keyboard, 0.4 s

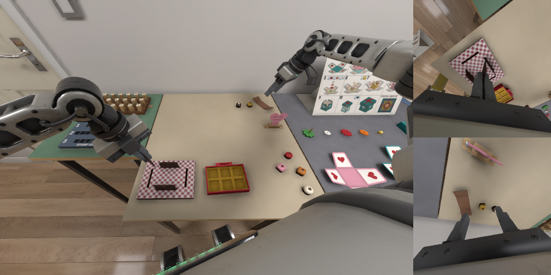R 293 339 554, -31 93 19, -76 -12 -63, 60. L -178 345 216, 19 98 6, 70 -18 69, 2. Base. Head -20 50. Camera 1267, 0 77 64, 100 0 0

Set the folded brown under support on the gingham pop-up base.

R> d38 f49 w27 i2 e9 l6 x3 L> a12 f24 s12 i1 e32 j9 x2
